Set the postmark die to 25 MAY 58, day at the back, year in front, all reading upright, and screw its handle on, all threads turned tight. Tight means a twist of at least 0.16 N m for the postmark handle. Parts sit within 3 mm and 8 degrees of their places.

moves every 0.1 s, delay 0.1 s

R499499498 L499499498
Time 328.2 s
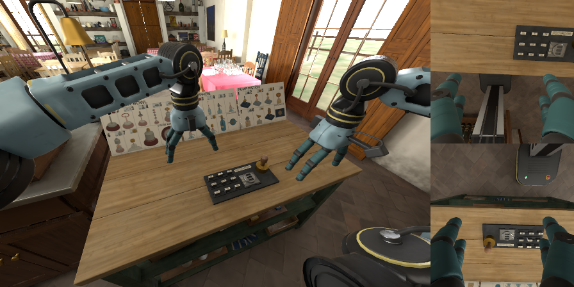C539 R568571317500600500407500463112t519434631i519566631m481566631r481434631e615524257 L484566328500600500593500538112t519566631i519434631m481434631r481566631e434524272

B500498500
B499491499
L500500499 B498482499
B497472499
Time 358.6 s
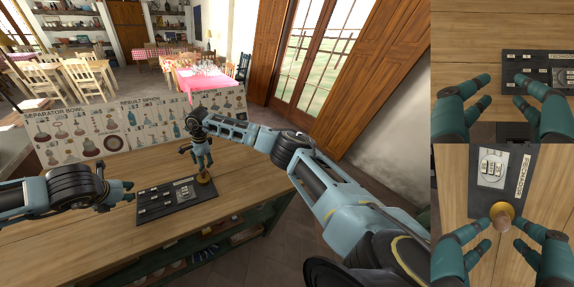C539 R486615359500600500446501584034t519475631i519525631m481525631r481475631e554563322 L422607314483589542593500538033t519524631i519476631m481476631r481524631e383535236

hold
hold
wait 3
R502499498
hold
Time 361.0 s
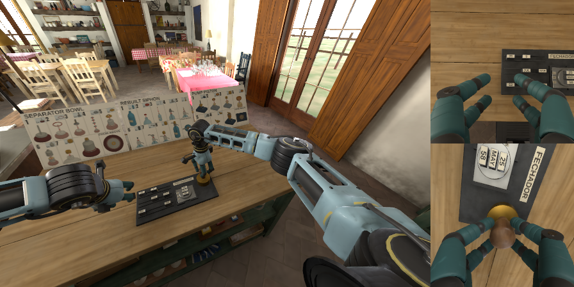C539 R487627359500600500441500581022t519481630i519519630m481519631r481481631e554568321 L422607314483589542593500538033t519524631i519476631m481476631r481524631e383535236

Rt500503501
Rt500504500
R501500499500501500500t500502499i500496499m500497499r500503499
R501498499t500505498i500491497m500492497r500507497
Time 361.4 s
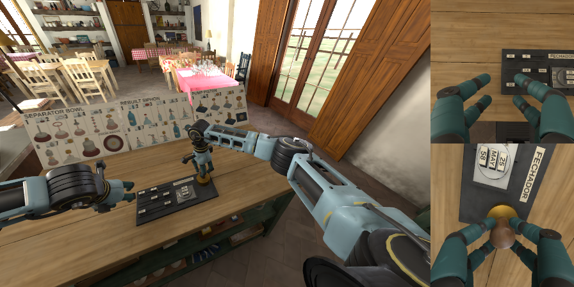C539 R487627359500600500441500581018t519484631i519517631m481516631r481484631e554568321 L422607314483589542593500538033t519524631i519476631m481476631r481524631e383535236

R501492499500500500500t500508497i500487495m500488495r500512495
R500483499t500508497
R499473498i500488495
R497467496t500509496i500486494m500489495r500511495
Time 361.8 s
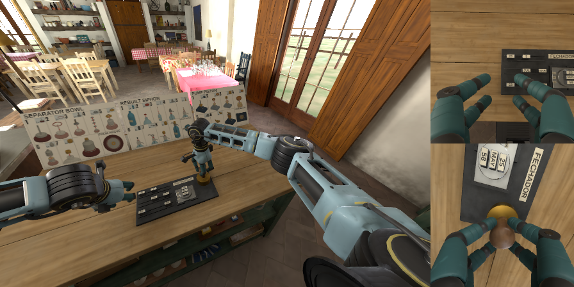C539 R487624358500600500441500581014t519485630i519515630m481513630r481487630e554567321 L422607314483589542593500538033t519524631i519476631m481476631r481524631e383535236

R490471488t500509496i500484493m500487494r500513494
R481480479t499510496m500486494r500514494
R470489469
R462495462t499509497i500484493
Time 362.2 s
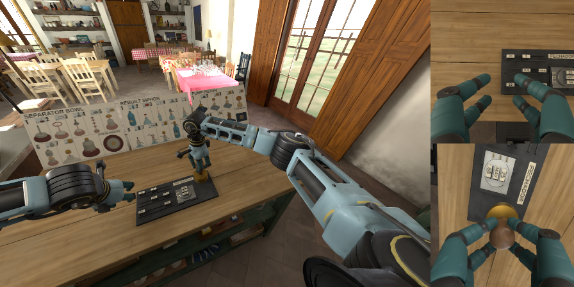C539 R483616355500600500441500581012t519487629i519514630m481513629r481487629e553564322 L422607314483589542593500538033t519524631i519476631m481476631r481524631e383535236

R461497461
R465499465
R475503474
R484506482
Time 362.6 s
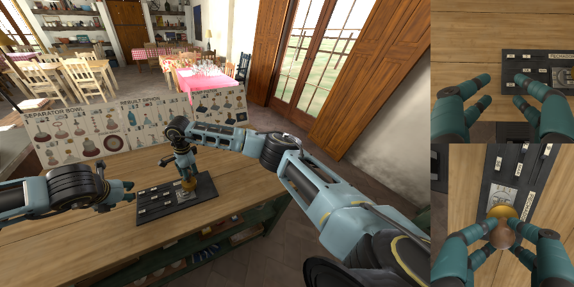C539 R471616344501600500441500581012t519487630i519514630m481513629r481487629e545564321 L423607314483589542593500538033t519524631i519476631m481476631r481524631e384535236

R492506490
hold
hold
hold
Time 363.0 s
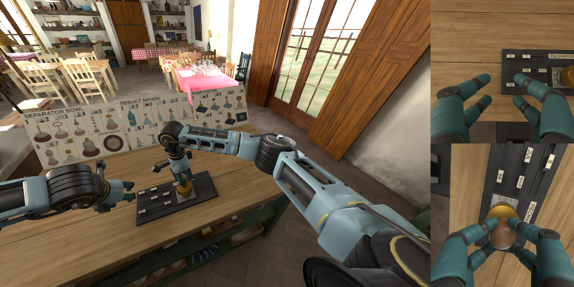C539 R468618340500600500441500581012t519487630i519514630m481513629r481487629e542565321 L423607314483589542593500538033t519524631i519476631m481476631r481524631e384535236

hold
R501503499501500501500
R501507498
R501509498
R501508499
R501507499
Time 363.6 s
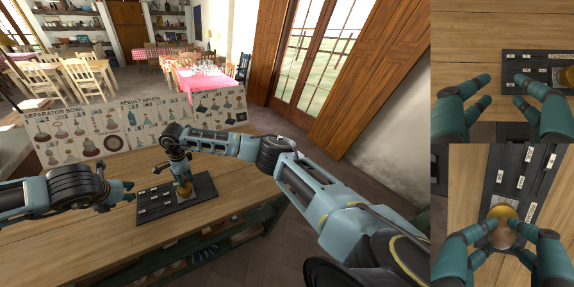C539 R468620340500600500441499581012t519487630i519514630m481513629r481487629e542566321 L422607314483589542593500538033t519524631i519476631m481476631r481524631e384535236

R501506499
R501505499
R501504499
hold
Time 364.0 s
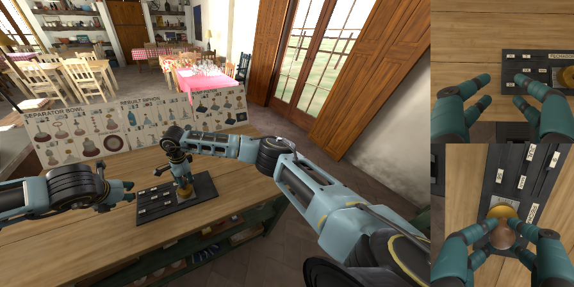C539 R468622340500600500441499581012t519487630i519514630m481513629r481487629e542567320 L422607314483589542593500538033t519524631i519476631m481476631r481524631e384535236

R501501500
R501500500i501483492m501487495r501513495
hold
hold
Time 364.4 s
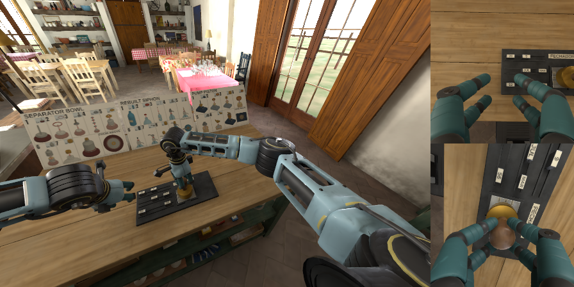C539 R468623340500600500441499581012t519487630i519514630m481513629r481487629e542567320 L422607314483589542593500538033t519524631i519476631m481476631r481524631e383535236

hold
R501500499500506500500
R501500499500516500500
R501500499500533500500
R501499499500550501500
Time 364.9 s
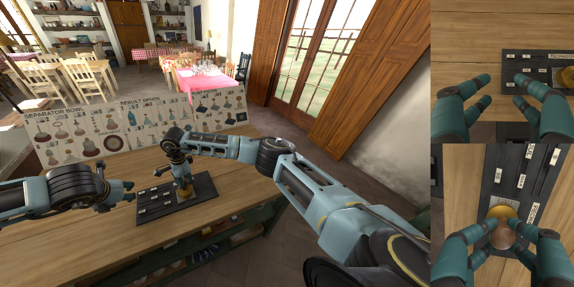C539 R468623340500600500446500584012t519487630i519514630m481513630r481487630e542568320 L422607314483589542593500538033t519524631i519476631m481476631r481524631e384535236

R501500499500564501500
R501500499500571501500
R501500499500574500500
R501499500500575500500
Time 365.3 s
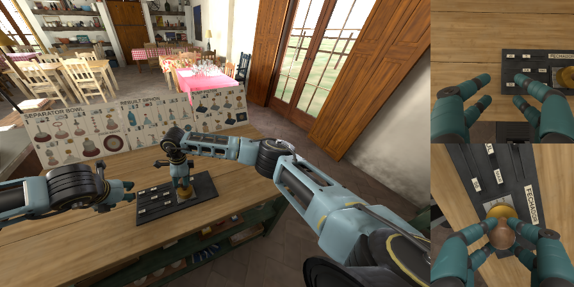C539 R468623340499600500504500600012t519486630i519514630m481513630r481487630e542569320 L422607314483589542593500538033t519524631i519476631m481476631r481524631e383535236

R501499500500575500500
R501500500500575501500
R501500500500575501500
R501500500500575501500
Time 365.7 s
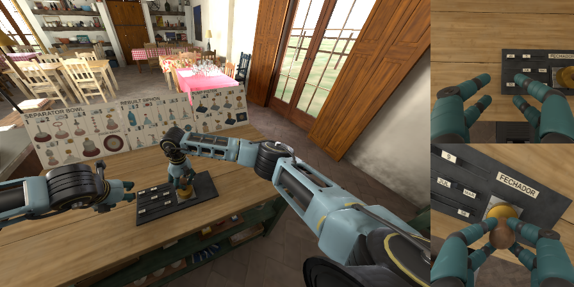C539 R468623340500600500576500565012t519486630i519514630m481513630r481487630e542570320 L422607314483589542593500538033t519524631i519476631m481476631r481524631e384535236

R501499500500576500500
R501499500500576500500
R501500500500575500500
R501500500500575500500
